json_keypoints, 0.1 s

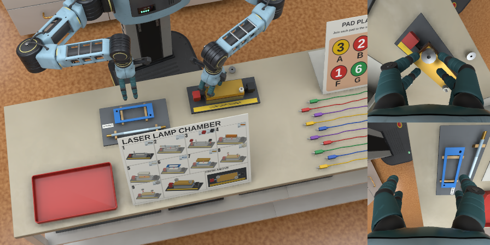R 348 -196 935, 1 0 -100, 98 -21 1, 112, tips 19 -66 131, 19 66 131, -19 66 131, -19 -66 131. L 460 80 891, 0 0 -100, -60 80 0, 33, tips 19 25 131, 19 -25 131, -19 -25 131, -19 25 131. Base. Camera 1239 -310 2625, -36 13 -92, 36 93 -1
{"right": {"points": [347.0, -196.3, 1054.6, 283.4, -182.7, 934.2, 412.3, -209.8, 935.1], "thumb": [18.6, -65.9, 131.1], "index": [18.6, 65.9, 131.1], "middle": [-18.6, 65.8, 131.2], "ring": [-18.6, -65.8, 131.2]}, "left": {"points": [459.7, 80.3, 1010.9, 443.6, 101.2, 890.9, 475.6, 58.5, 891.0], "thumb": [18.8, 24.8, 131.1], "index": [18.6, -24.8, 130.9], "middle": [-18.6, -24.8, 131.0], "ring": [-18.6, 24.8, 131.2]}, "base": [0.0, 0.0, 0.000]}

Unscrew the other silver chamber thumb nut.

{"right": {"thumb": [18.6, -65.8, 131.2], "index": [18.6, 65.7, 131.2], "middle": [-18.6, 65.7, 131.2], "ring": [-18.6, -65.7, 131.2]}, "left": {"points": [459.5, 79.4, 1011.4, 446.6, 97.3, 891.5, 473.0, 62.7, 891.4], "thumb": [18.8, 19.8, 131.1], "index": [18.6, -19.8, 130.9], "middle": [-18.6, -19.8, 131.0], "ring": [-18.6, 19.8, 131.2]}, "base": [0.1, 0.1, 0.000]}
